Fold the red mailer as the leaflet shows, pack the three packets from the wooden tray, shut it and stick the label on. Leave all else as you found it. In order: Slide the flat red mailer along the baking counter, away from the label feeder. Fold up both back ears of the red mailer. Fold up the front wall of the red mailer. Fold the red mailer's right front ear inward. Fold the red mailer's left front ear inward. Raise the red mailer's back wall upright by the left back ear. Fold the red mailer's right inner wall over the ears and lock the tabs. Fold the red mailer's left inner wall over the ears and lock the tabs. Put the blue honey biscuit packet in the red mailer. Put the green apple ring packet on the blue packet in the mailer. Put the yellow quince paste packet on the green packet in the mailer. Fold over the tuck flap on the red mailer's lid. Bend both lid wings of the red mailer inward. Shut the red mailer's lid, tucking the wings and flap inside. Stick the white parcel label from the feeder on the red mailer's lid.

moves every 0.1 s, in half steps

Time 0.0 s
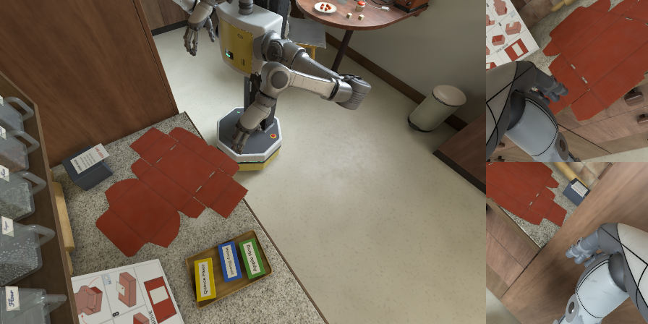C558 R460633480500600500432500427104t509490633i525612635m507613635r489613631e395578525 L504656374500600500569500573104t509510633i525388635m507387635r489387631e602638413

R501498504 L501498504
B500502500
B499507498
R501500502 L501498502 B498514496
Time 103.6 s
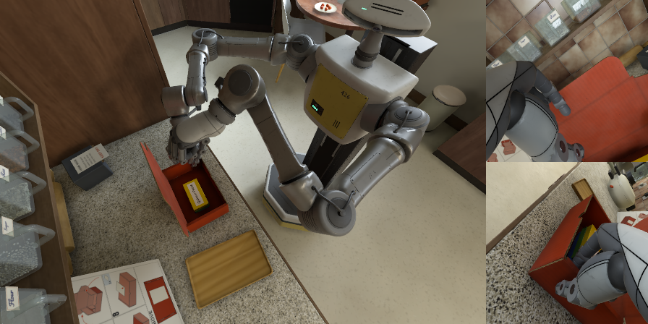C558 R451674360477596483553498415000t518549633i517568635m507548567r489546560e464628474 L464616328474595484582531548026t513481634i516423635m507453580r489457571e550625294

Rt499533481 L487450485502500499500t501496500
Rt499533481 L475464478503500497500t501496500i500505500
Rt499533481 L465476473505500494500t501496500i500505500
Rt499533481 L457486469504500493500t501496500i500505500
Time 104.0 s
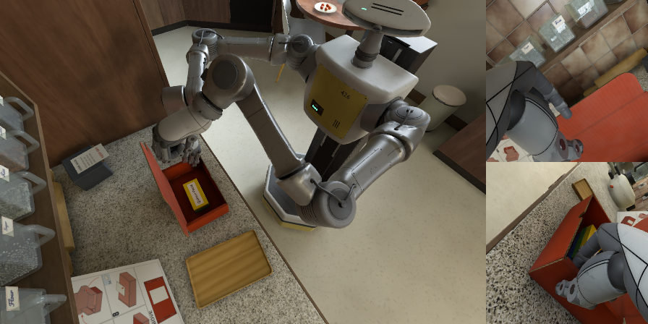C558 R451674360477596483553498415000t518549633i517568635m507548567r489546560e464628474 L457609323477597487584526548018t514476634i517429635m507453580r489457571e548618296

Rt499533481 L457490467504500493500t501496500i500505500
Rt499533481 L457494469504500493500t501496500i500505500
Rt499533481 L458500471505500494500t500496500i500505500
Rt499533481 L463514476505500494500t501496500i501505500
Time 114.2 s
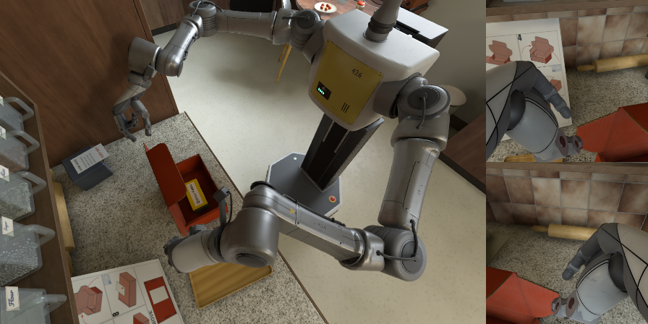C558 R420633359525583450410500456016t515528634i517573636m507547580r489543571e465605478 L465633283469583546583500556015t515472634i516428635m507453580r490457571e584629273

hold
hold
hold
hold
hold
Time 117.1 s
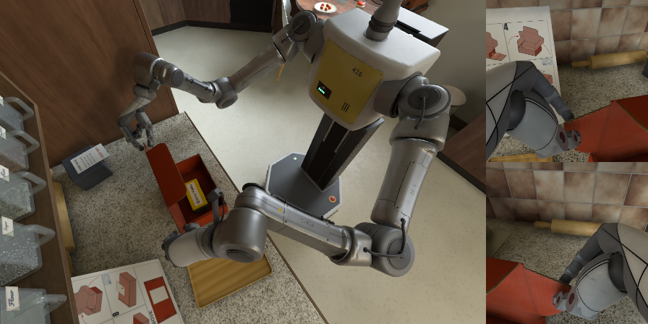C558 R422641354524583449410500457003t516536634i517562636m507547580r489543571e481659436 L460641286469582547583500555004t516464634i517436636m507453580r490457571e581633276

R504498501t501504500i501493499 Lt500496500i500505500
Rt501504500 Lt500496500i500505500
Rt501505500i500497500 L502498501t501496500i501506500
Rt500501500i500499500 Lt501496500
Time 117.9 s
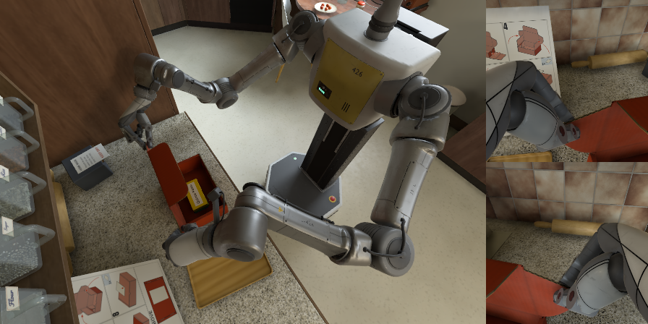C558 R422641354524583449410500457000t517539634i518553635m507547577r489543569e482659436 L460641287469582547583500555000t517459635i518444636m507453579r490457570e581633276

R524500510500534500500t502516494i502490495m500500497r500500497 L520500517499466498500t501486494i502514494m500500496r500500497
R544498516500564500500t501514495i502488495m500500497r500500497 L536500531499436498500t502485494i503516494m500500497r500500497
R558498512501576502500t501512496m500500497r500501497 L540500542500424500500t502485495i503515494m500500497r500500497
R559498501500570500500t501512496m500500497r500501497 L532500549501430502500t502485495m500500497r500500497
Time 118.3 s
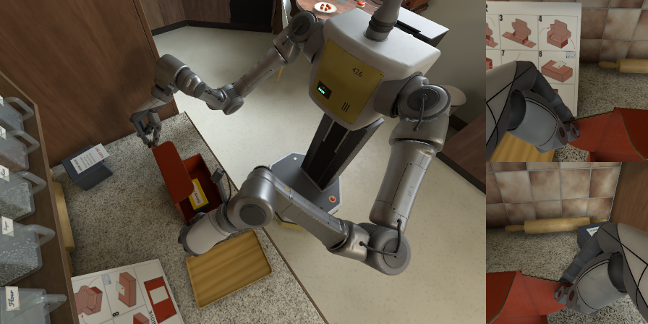C558 R428641357504583444400500493000t517542633i519556635m507547573r489544565e488666432 L466641290454583532558500582000t517457634i519444636m507453575r490457566e582639277

R555502490500552500500t501511496i502486494m500500497r500501497 L521502554500446500500t501486496i502517494m500500497r500499497
R551502482500536500500t501510497m500500497r500501497e521508466 L513502557500464500500t501488496m500500497r500499497
R534502488500518500500t500510497m500501497e508500485 L508502539499482498500
Rt501511496i501485494r500501498 Lt502487495m500500497r500499498
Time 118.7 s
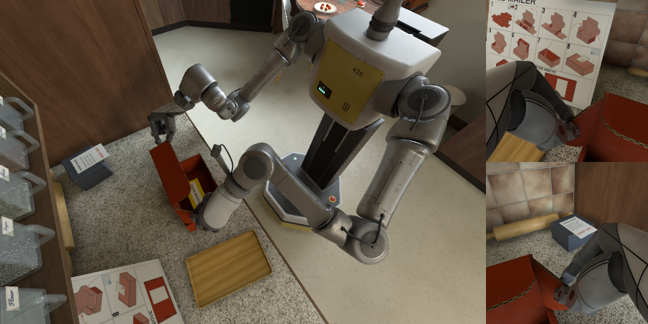C558 R437641356487582445402499522000t517541634i520557636m507548569r489545561e493669426 L469641298446582518532500595000t517457634i520442637m507453571r490456562e576644283

Rt501512496r500501499 L498500507
hold
Rt501512496 Lm500499499r499499499
Rt501512496
Rt501508498i502490497 Lt501491497i500512496r500499500
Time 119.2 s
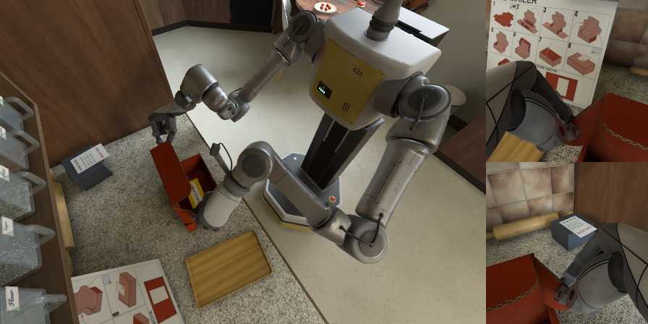C558 R437641355487583445402499522000t517541634i518556635m507548568r489546560e493669426 L469641298447583517531500595000t517457634i520442636m507452568r489454560e575643283

R501498498t500502499i500498499 L500498506t501498499i500503499m500501500r501501500
Rt500499500i500501500 Lt500501500i501500500m500501501r501501501
R502496499500500500500 L499496504i501499500
Rt500499500i500501500 Li500498500
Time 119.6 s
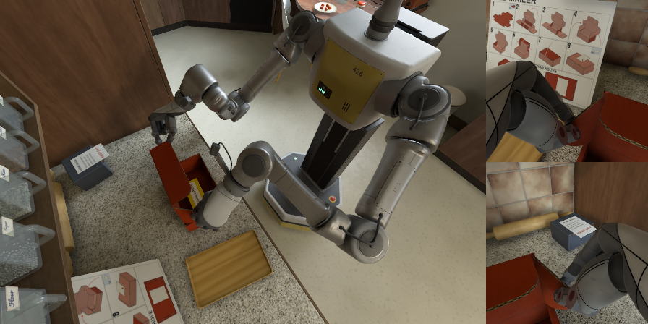C558 R437641355487583445402500522000t517540634i518559636m507548568r489546560e493669426 L469641299447583518531500595000t517460635i520442636m507453569r490455561e575643283

R502496499t500499500 Lt500500499i500498500
R502496499t500496500i500503499 L501494504t499503500i500495500
R502494499t499493500i499509499m500500502r500498504 Lt499507500i499488499m500500504r500501503
Rt499490500i499513498m500499508r500497507 L501494504t498511500i498483497m500500507r500501506
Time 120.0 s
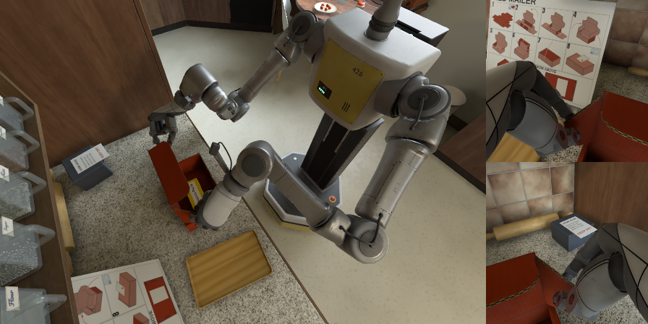C558 R437641355487583445402500522004t516536634i517565636m507548569r489545561e493669426 L469640299447583518532500595002t516463634i519437638m507453570r490455562e575643283

R502494501t498489500i499515498m500500506r500498507 L501494504t498511499i496476496m500500507r500501506
R503494503502496501500t498488500i499515498m500500502r500500506 L502494501498504501500t498510500i496479496m500500506r500501506
R502494512507482504500t499490500i500513499m500500502 L507494496493518498500t499509500i497485497
R496496520511464507500t499495500i500503501m500499505r500500503 L513494488488536495500t499507500i500501501m500500503
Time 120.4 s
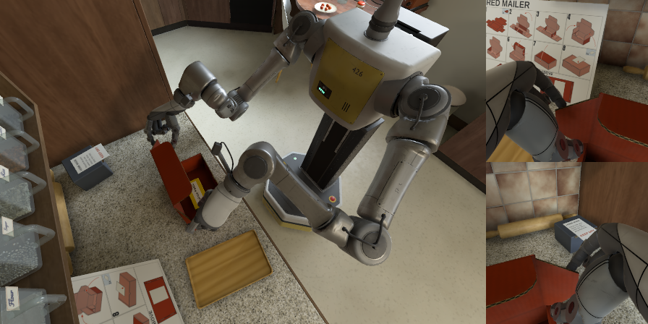C558 R437640356490584447401497513030t514521634i516586633m507547576r489544570e492668427 L469640298450584520540502592030t514478634i515410632m507453579r490457570e576642282

R489494526516444510500t500499500i501497502 L515494479483556493500t499503500i501508503e552470457
R487494527520432511500i500495502m500500503 L513494475480568489500r499500501e557460454
R480494525520426511500 L508494470480574489500e546452459
R476496518517426509500 L500496471483576491500
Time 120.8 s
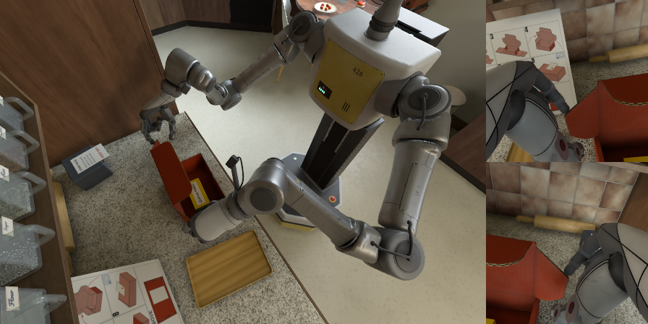C558 R434640361507591459407491465027t514521634i516581636m507547580r489543571e485664439 L472640293468591528578509562027t514480634i516419635m507453580r489457571e586634274

R473496506516426510500i500499500 L490496474483576493500i500501500
R472496496516426512500 L481496479481576493500
R473498485515424514500 L471496486480576496500
R474498476511430515500 L466496491481570499500
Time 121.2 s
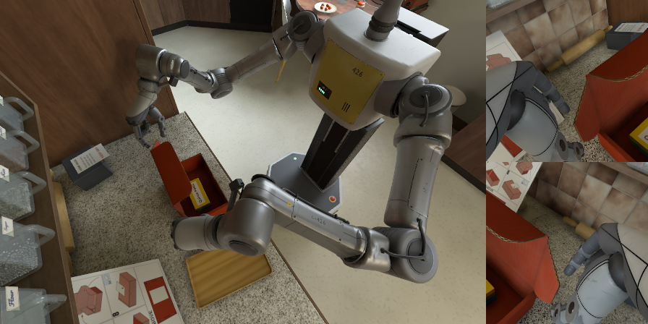C558 R429640360516595475434491426027t514521634i516581636m507547580r489543571e476653445 L469640289486595527598509517027t514479634i516419635m507453580r489457571e584624271

R478498477508444512500 L470498497485556500500
R487498485505460509500 L479498500489540499500
R496498493502480506500 L492496502494520500500
R502496499
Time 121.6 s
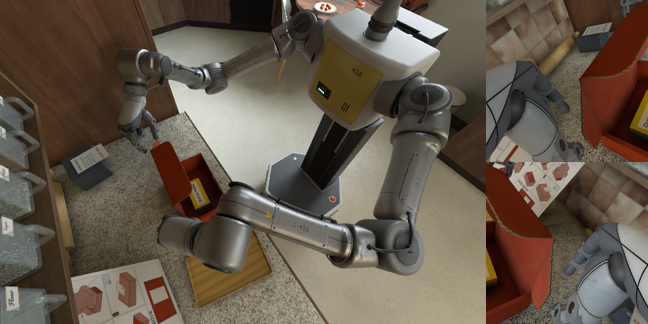C558 R426640357515597484460491409027t514521634i516581636m507547580r489543571e472645442 L464640289495597523599509486027t514479634i516419635m507453580r489457571e576619275

hold
hold
hold
hold
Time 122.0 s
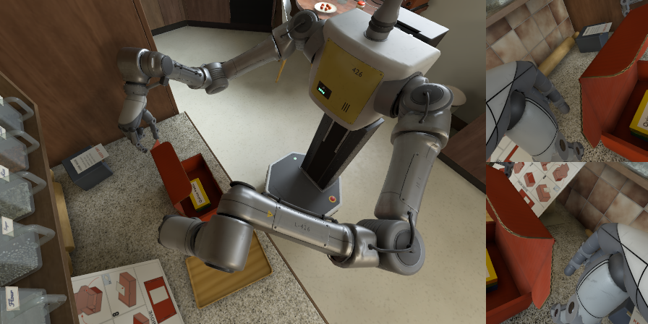C558 R426640357515597484459491409027t514521634i516581636m507547580r489543571e472645443 L464640289495597523599509486027t514479634i516419635m507453580r489457571e576619275

R501500502 L500500500
hold
hold
R507496489490476509500 L495496512496524514500
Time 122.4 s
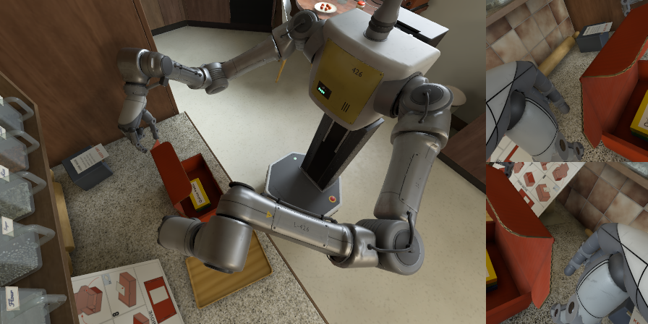C558 R426640357515597483461490409027t514521634i516581636m507547580r489543571e472645443 L464640289494597522598509485027t514479634i516419635m507453580r489457571e576619275

R512496478481452518500 L488496522494550529500
R514496471475442522500 L483498528494562535500
R514496471477450520500 L485498526495552533500
R515496481481490508500 L494498523499510519500
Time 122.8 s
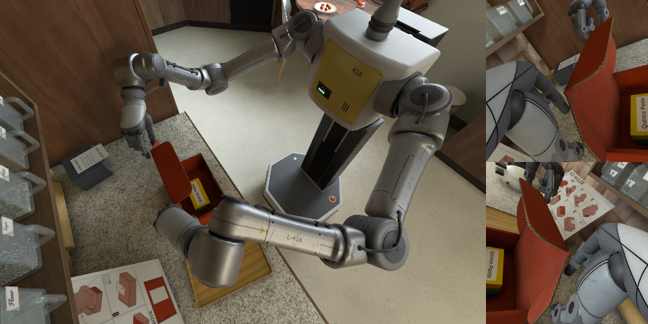C558 R428640351509596474496474404027t514521634i516581636m507547580r489543571e472645441 L460640293482596523583527452027t514479634i516419635m507453580r489457571e572623277

R519498494490534495500 L508498519507464504500
R523498501494556487500 L516496518514438498500
R525496501493560485500e534554494 L517496520518434499500
R524498495490560482500 L509498524523438501500t500499500
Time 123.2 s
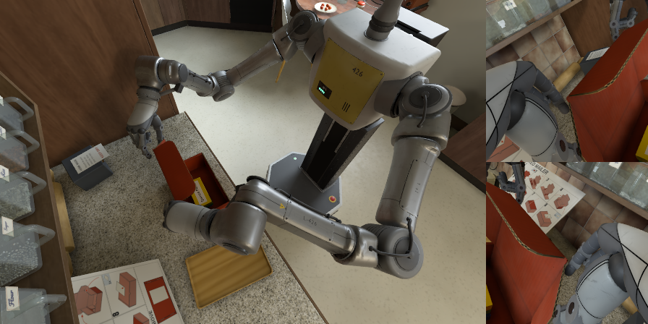C558 R432639350505593464460469414029t513519634i516581636m507547580r489543571e478655443 L461639297472593523595531491028t513481634i516419635m507453580r489457571e582628274

R521500487485556479500 L502500527526446503500
R521500479487534483500 L492500530521466502500
R520500475493512490500 L488500531513488502500t500497499
R512500484t501503500 L490500522t500496499
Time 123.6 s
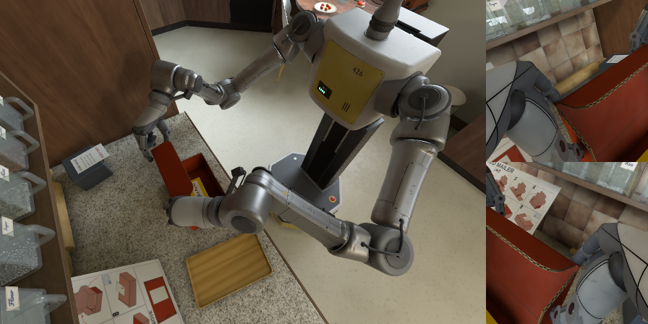C558 R435639346507590456440469426029t513519634i516581636m507547580r489543571e484663439 L460639303466590528594532513028t513481634i516419635m507453580r489457571e582636276

R506500494t501504500
hold
Lt500497500
hold
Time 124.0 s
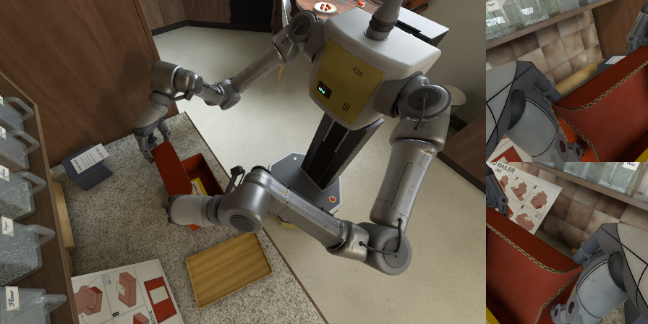C558 R436639345507590457440469426027t514521634i516581636m507547580r489543571e484663438 L459639303466589528594532513027t514480634i516419635m507453580r489457571e582636277

R507500502500496500500 L506500505500504500500
R526510509500474500500 L522510518499524498500
R547522517500454500500 L541522533499542498500
R555532523502460499500m500500501 L549532537499538498500
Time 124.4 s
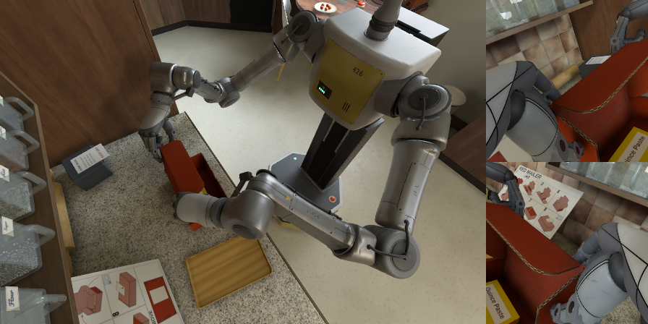C558 R442642348515590459457469415026t514522634i516581636m507547579r489543571e483663442 L465642307472590534595532495025t514478634i516419635m507454579r489457571e585635275

R551542522502478499500 L544542535499520498500m499499501
R542550521499498498500 L539550526500502500500m499499502
R534552521497506497500 L535552519502494501500
R522542518498490499500 L528544508504510501500
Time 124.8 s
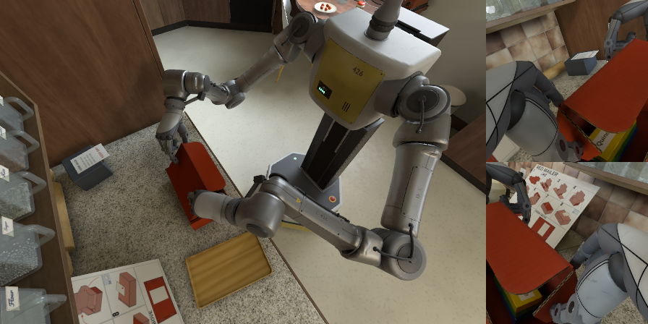C558 R449651352517590459459468415027t514522634i516582636m507547580r489543571e489671448 L472651311472590535594532493026t514478634i516419635m506453580r489457571e592641274

R508530514500468500500e495498512 L517532501502532499500
R498524509502454499500i500498500 L507522496500546500500t500499500
R496520507501456498500t500501499 L503518495499546498500t500497500i500501500
R495510506499472498500t500499500 L501508496500530500500t500501500i500501500
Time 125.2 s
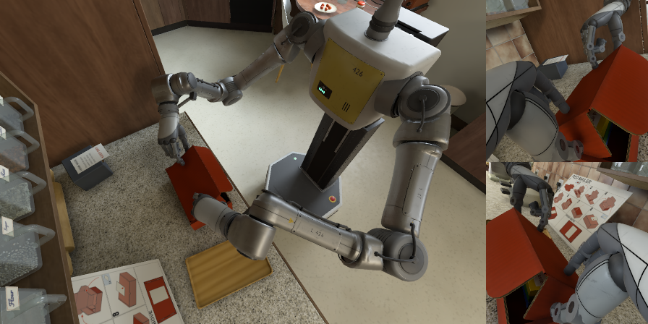C558 R450656354528589465485468406026t514522634i516581636m507547580r489543571e486668450 L475657311484589542588532465025t514477634i516419635m506453581r489457571e591638273

hold
R503498503500498500500i500498499 L505496503
L505496503499500498500i500502501
L502498501
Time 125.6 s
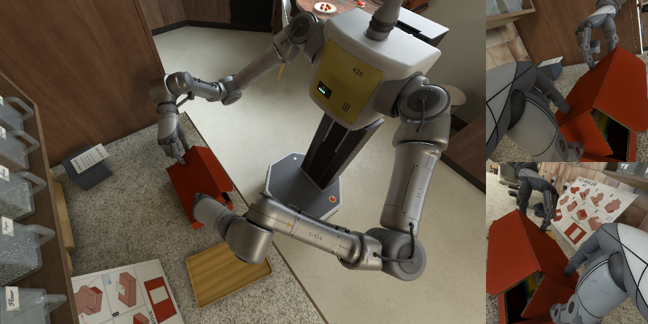C558 R451656354529589465488468406027t514521634i516580635m507547580r489543571e485668450 L475656311485589542587533463027t514479634i516418635m506453581r489457571e590638274

hold
R499496502 L500498500t500502500i500501500
R491484505i499499500 L500484492t499505500i499496499
R483472505499500502500 L498466486t498508500i499492499
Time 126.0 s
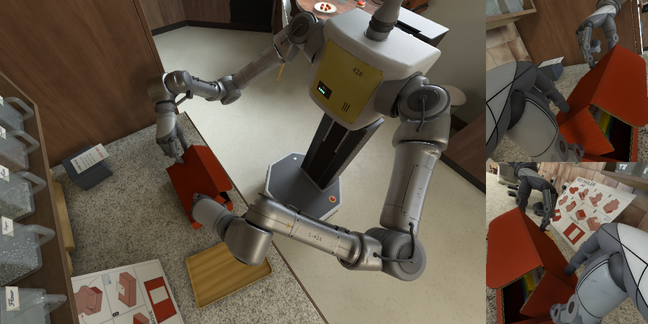C558 R449654355529589465488468406027t514521634i516581635m507547580r489543571e485667450 L475654310485589542587532463031t513482634i516416636m506453581r489457571e589637273

R478468503488498514500 L499436490498494501500t498509500i499489499
R477474492478492525500i500498501 L504414499498486501500i500493500
R474484470485478532500 L512418505492466502500i501498500
R469492447500464534500i500499500 L517436509489446505500
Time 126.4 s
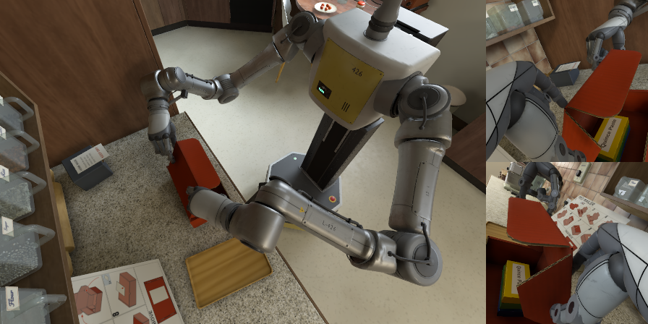C558 R443650352519589458500458409026t514521634i516580636m507547580r489543571e482664448 L475641309480590538591531473043t512490634i516408635m506453581r489457571e591630270

R468502428515458529500i500501500 L521452513490436507500
R472508423518458526500 L518460518490434507500e500522506
R484520421497462526500 L507468536487434500500e451524525
R494536426473468523500 L491476561488436489500
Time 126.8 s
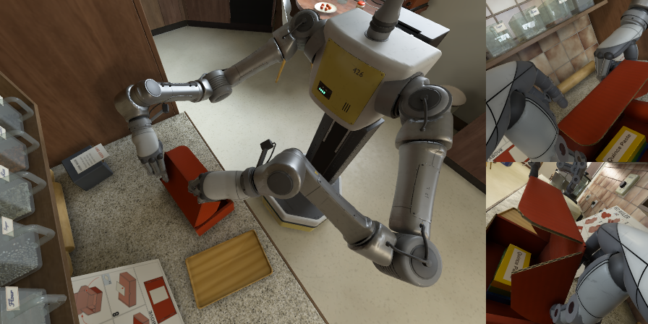C558 R438654334511594466538465414027t514521634i516581636m507547580r489543571e475646432 L477632313464592514593533519043t512490634i517408635m506453581r489457571e592631271

R504560443461478516500 L470488595489444478500
R509574460461484510500 L458500615491452469500
R510576478475492506500 L458506604493462469500
R509572495 L471504576494474475500
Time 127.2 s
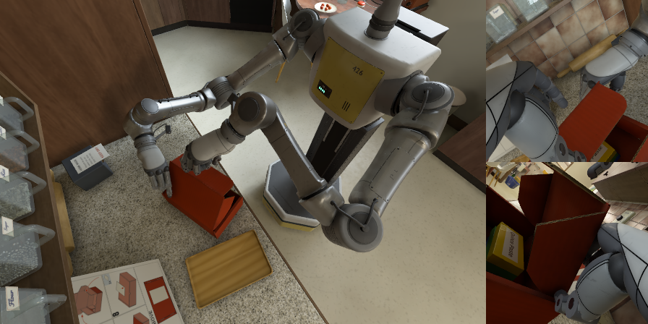C558 R438663326509585448549451428007t518541629i516581636m507547580r489543571e480651426 L470632333480598501587517547043t512490634i517408635m506453581r489457571e563626285

R510560497t496482504 L484504538496486487500
Rt495471507
R509546495t493463508i501496499
Rt492458508
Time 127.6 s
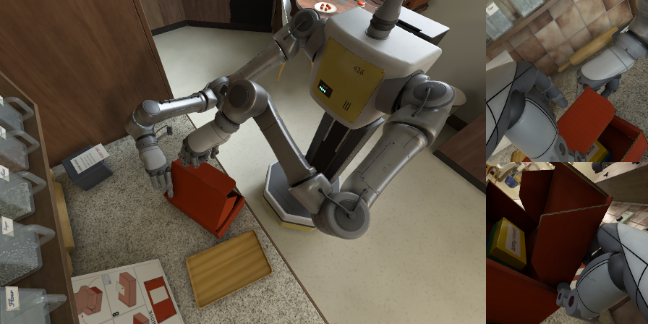C558 R438664326509585447549451428004t518545627i516583636m507547580r489543571e480652426 L469632336484599498585515550043t512490634i517408635m506453581r489457571e556623291

Rt492453507i501495499
Rt491448506
Rt491446505i501495500 L497502497
Rt490444504 L494502494
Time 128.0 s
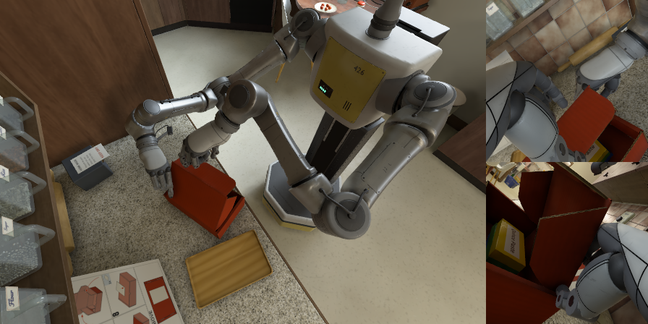C558 R439664326508585447549451428006t518542629i516581635m507547580r489543571e480652426 L469632336484599498585515550043t512490634i517408635m506453581r489457571e556623291

Rt491444503i501496500 L494504494501500498500
L496502495
hold
hold
R502544499 L497496497
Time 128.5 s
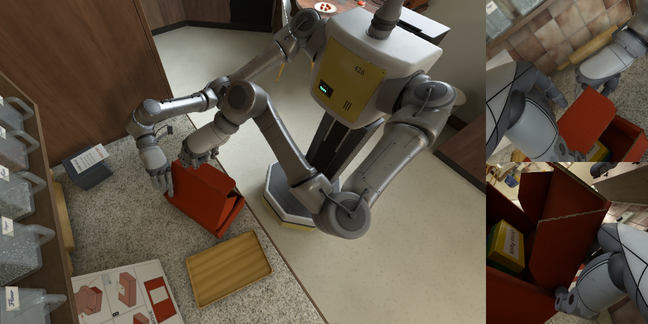C558 R439663326508585448549451428007t517541630i516580635m507547580r489543571e480651426 L469632335484599499585514550043t512490634i517408635m506453581r489457571e556623291

R502532501 L497490497
R502522501 L498486499
R499516504t492450501i501499500 L498486501
R494516514499506498500t493463502i500498500
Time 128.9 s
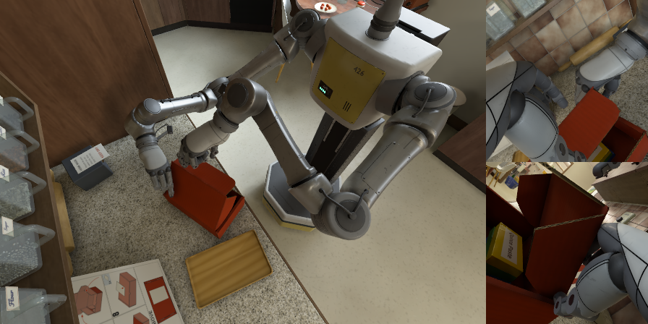C558 R440662326509585448549451428013t516533632i517578635m507547580r489543571e480651426 L469630335485599499585514550043t512490634i517408635m506453581r489457571e555622291

R487520525499512498500t497485502i500494499m500500498r500500499
R478524538499516498500t498497500i500489498m500500496r500500497
R474520545500520500500t498498500i501489497
R469516551502526499500t497490502i501492499m500500497r500500497 L501498502
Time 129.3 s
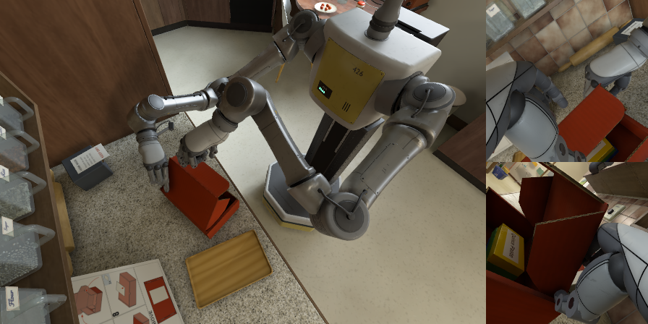C558 R435662331504585447542450424008t517537630i516576635m507547577r489544569e481656432 L468630335485599499586514550043t512490634i517408635m506453581r489457571e555622291

R470514553502528499500t497490503i501490499m500500497r500500497
R473514548500524500500t497488503i501492499m500500497r500500497
R478514538500518500500t497487503i501494499m500500497r500501497
R488514522t497486503i501495499
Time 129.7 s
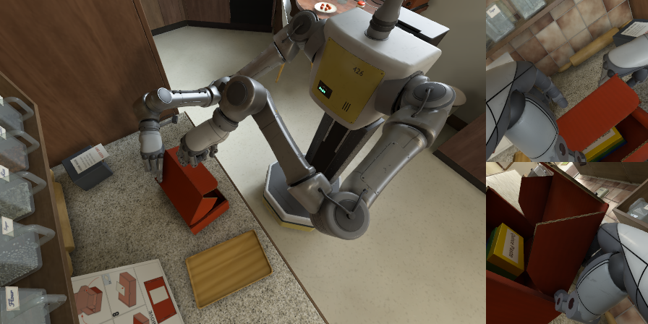C558 R430662339496584446530450419008t517537630i516576635m507547574r489544565e482662441 L469629335485599499586514550043t512490634i517408635m506453581r489457571e555621291

R495514510502504499500t497486504m500500501r500501501
Rt497485504i501496500m500500503r500500502
Rm500500503r500499503
Rm500500503
